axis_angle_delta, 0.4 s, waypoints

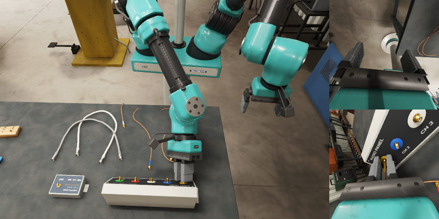R 788 93 67, 81 8 -58, -37 -68 -63, 15. L 566 314 149, 0 0 -100, 0 -100 0, 94. Camera 1048 82 633, -67 -10 -74, -14 99 -1

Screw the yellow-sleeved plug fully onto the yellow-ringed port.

right position: 0.0 -0.1 -0.1; rotation: -0.81 -0.08 0.59 48.7
